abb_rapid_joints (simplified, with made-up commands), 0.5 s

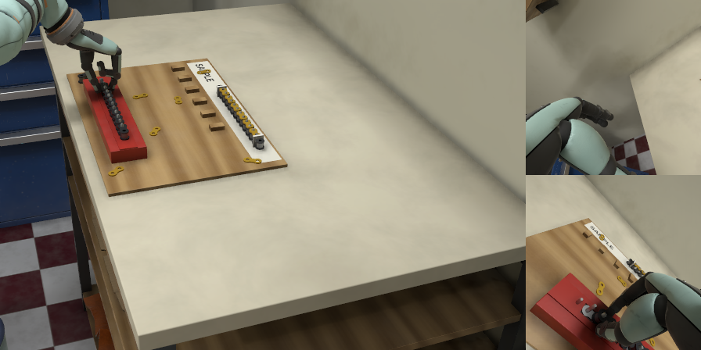R joints 4 78 -12 136 61 -94 108, 390 -371 874, 2 0 -100, 89 -45 2, 2, tips 12 29 105, 13 51 106, 5 37 56. L joints 131 36 -82 95 120 -102 119, 466 -56 1175, 0 0 -100, -100 0 0, 81, tips 13 10 103, 18 -89 104, 3 -90 105. Torso joints 227. Camera -212 -1378 1426, 59 60 -54, 73 -69 4
T_ROB_R: MoveAbsJ [4.2,77.9,-12.4,135.9,60.5,-94.1,108.4], v10, fine, tool0;
T_ROB_R: g_MoveTo 2.0;
T_ROB_R: Set_thumb [12.4,29.1,105.1];
T_ROB_R: Set_index [13.3,50.6,105.8];
T_ROB_R: Set_middle [5.4,36.8,55.8];
T_ROB_L: MoveAbsJ [131.3,36.3,-82.4,94.8,120.5,-102.1,119.2], v10, fine, tool0;
T_ROB_L: g_MoveTo 80.6;
T_ROB_L: Set_thumb [12.7,10.3,103.3];
T_ROB_L: Set_index [17.8,-89.0,104.3];
T_ROB_L: Set_middle [3.4,-89.5,105.3];
Set_torso [227.5];

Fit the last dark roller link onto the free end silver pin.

T_ROB_R: MoveAbsJ [1.6,82.1,-7.7,136.6,62.6,-83.6,95.3], v40, fine, tool0;
T_ROB_R: g_MoveTo 12.8;
T_ROB_R: Set_thumb [12.4,20.9,104.1];
T_ROB_R: Set_index [12.2,56.6,104.9];
T_ROB_R: Set_middle [5.4,34.6,59.2];
